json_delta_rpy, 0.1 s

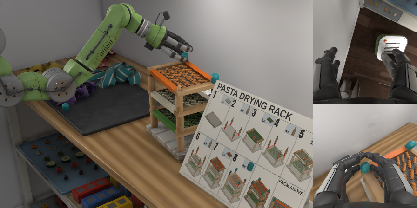R 604 -562 273, 47 -70 -54, -83 -55 0, 0, tips 18 -5 146, 18 7 146, -18 19 147, -18 -18 146. L 246 436 68, 0 0 -100, 0 -100 0, 126, tips 18 74 147, 18 -74 147, -18 -74 147, -18 74 147. Base. Camera -744 -1438 803, 73 55 -41, 58 -81 -5

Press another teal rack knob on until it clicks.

{"right": {"position": {"x": 0.4, "y": -0.4, "z": -0.2}}}
